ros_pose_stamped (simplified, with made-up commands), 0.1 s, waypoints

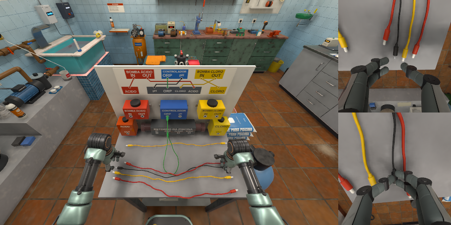R 405 -328 24, 0 -7 -100, 100 -7 0, 1, tips 0 -8 144, 12 9 146, -12 9 146. L 404 312 71, 0 7 -100, -100 7 1, 25, tips 0 22 146, 12 -20 147, -12 -20 146. Base. Head 0 46. Camera 133 0 762, 70 0 -72, 0 -100 0
right_pose: {position: {x: 0.4050, y: -0.3281, z: 0.0244}, orientation: {x: 0.731, y: 0.682, z: -0.024, w: 0.023}}
right_gripper: {position: 0.0005}
right_thumb: {thumb_x: 0.0000, thumb_y: -0.0085, thumb_z: 0.1443}
right_index: {index_x: 0.0115, index_y: 0.0091, index_z: 0.1460}
right_middle: {middle_x: -0.0115, middle_y: 0.0092, middle_z: 0.1459}
left_pose: {position: {x: 0.4041, y: 0.3116, z: 0.0710}, orientation: {x: -0.683, y: 0.729, z: 0.027, w: 0.024}}
left_gripper: {position: 0.0249}
left_thumb: {thumb_x: 0.0000, thumb_y: 0.0218, thumb_z: 0.1456}
left_index: {index_x: 0.0115, index_y: -0.0203, index_z: 0.1468}
left_middle: {middle_x: -0.0115, middle_y: -0.0201, middle_z: 0.1464}
base: {forward: 0.0000, left: 0.0000, turn_left: 0.000}
head: {pan: 0.002, tilt: 0.799}

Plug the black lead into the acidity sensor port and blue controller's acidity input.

right_pose: {position: {x: 0.3989, y: -0.3276, z: 0.0234}, orientation: {x: 0.733, y: 0.679, z: -0.024, w: 0.023}}
right_gripper: {position: 0.0000}
right_thumb: {thumb_x: 0.0000, thumb_y: -0.0060, thumb_z: 0.1434}
right_index: {index_x: 0.0115, index_y: 0.0062, index_z: 0.1452}
right_middle: {middle_x: -0.0115, middle_y: 0.0074, middle_z: 0.1452}
left_pose: {position: {x: 0.4045, y: 0.3109, z: 0.0708}, orientation: {x: -0.685, y: 0.727, z: 0.025, w: 0.024}}
left_gripper: {position: 0.0247}
left_thumb: {thumb_x: 0.0000, thumb_y: 0.0219, thumb_z: 0.1455}
left_index: {index_x: 0.0115, index_y: -0.0198, index_z: 0.1466}
left_middle: {middle_x: -0.0115, middle_y: -0.0202, middle_z: 0.1463}
base: {forward: -0.0004, left: -0.0004, turn_left: 0.000}
head: {pan: 0.013, tilt: 0.795}
